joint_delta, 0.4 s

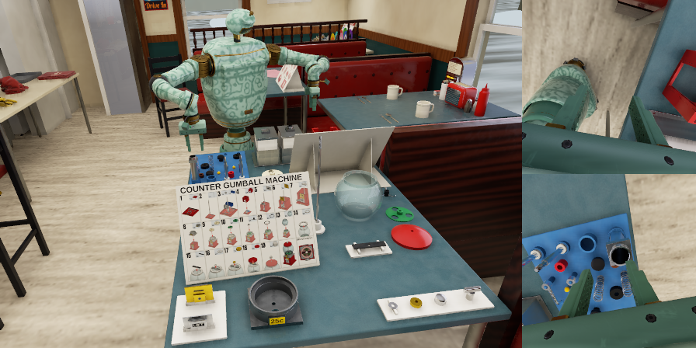R joints 85 70 -80 77 -126 104 4, 498 -513 177, 1 1 -100, -49 -87 -1, 44. L joints 74 60 -70 122 118 -117 -20, 413 265 179, 0 0 -100, 87 -49 0, 56. Torso joints 301. Base. Camera 1827 -1095 778, -73 51 -46, 59 81 -4

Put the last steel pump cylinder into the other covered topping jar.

R501503499465502496464500
